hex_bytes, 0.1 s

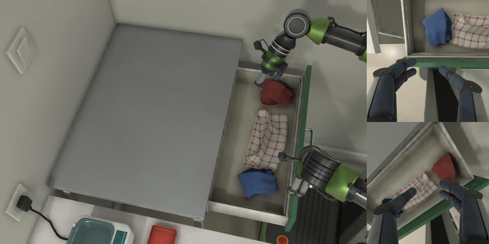R 203 1078 799, -4 100 8, 74 -2 67, 46, tips 0 -32 145, 12 31 147, -12 31 147. L 250 1102 455, -14 99 1, 32 4 95, 45, tips 0 32 146, 12 -31 147, -12 -30 147. Base. Camera 1277, -6 85 52, 100 7 0

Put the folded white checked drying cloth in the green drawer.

8058047F47FB8047EEA3A8008008008008008008008008007EF7F97F4800800800A3E800800800800800800800800800800800800
